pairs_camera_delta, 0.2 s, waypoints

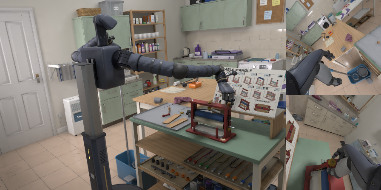R 534 53 1431, 9 96 26, 17 24 -96, 22, tips 15 21 125, 15 72 125, 6 43 74, -10 40 63, -22 40 58. L -226 -344 2064, 8 96 27, -74 24 -63, 75, tips 15 -2 125, 24 -92 125, 6 -92 126, -10 -40 66, -21 -40 59. Base. Camera 701, -8 -96 -26

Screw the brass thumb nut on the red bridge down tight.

R: position x=-1 y=-14 z=-4 rotation rx=+0.0 ry=-0.5 rz=-0.1 grip=-1 thumb thumb_x=+0 thumb_y=+1 thumb_z=+0 index index_x=+0 index_y=+1 index_z=+0 middle middle_x=+0 middle_y=+0 middle_z=+0 ring ring_x=+0 ring_y=+0 ring_z=+2 little little_x=+0 little_y=+0 little_z=+1 | L: grip=+1 thumb thumb_x=+0 thumb_y=+0 thumb_z=+0 index index_x=+0 index_y=+0 index_z=+0 middle middle_x=+0 middle_y=+0 middle_z=+0 ring ring_x=+0 ring_y=+0 ring_z=+0 little little_x=+0 little_y=+0 little_z=-1 | base forward=+0 left=+0 turn_left=+0.0
